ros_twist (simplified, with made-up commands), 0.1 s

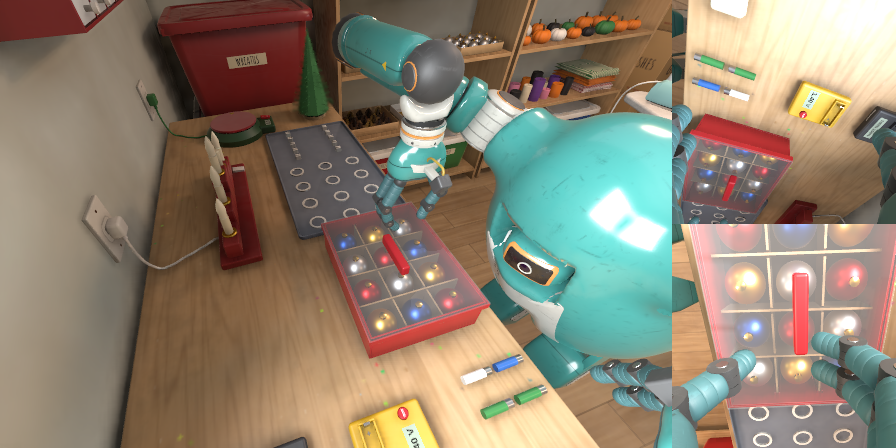R 342 -98 166, 1 0 -100, 100 0 1, 40, tips 0 -29 145, 12 28 147, -12 28 147. L 370 252 221, 9 -25 -97, 95 33 1, 126, tips 0 75 145, 12 -74 147, -12 -74 147. Base. Camera 570 253 534, -20 -70 -69, -95 30 -4

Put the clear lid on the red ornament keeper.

right_twist: {linear: {x: -0.156, y: -0.108, z: 0.097}, angular: {x: 0.00, y: 0.00, z: 0.00}}
right_gripper: {position: 0.040}
right_thumb: {thumb_x: 0.000, thumb_y: 0.000, thumb_z: 0.000}
right_index: {index_x: 0.000, index_y: 0.000, index_z: 0.000}
right_middle: {middle_x: 0.000, middle_y: 0.000, middle_z: 0.000}
left_twist: {linear: {x: 0.000, y: 0.000, z: 0.000}, angular: {x: 0.00, y: 0.00, z: 0.00}}
left_gripper: {position: 0.126}
left_thumb: {thumb_x: 0.000, thumb_y: 0.000, thumb_z: 0.000}
left_index: {index_x: 0.000, index_y: 0.000, index_z: 0.000}
left_middle: {middle_x: 0.000, middle_y: 0.000, middle_z: 0.000}
cmd_vel: {linear: {x: 0.000, y: 0.000}, angular: {z: 0.00}}
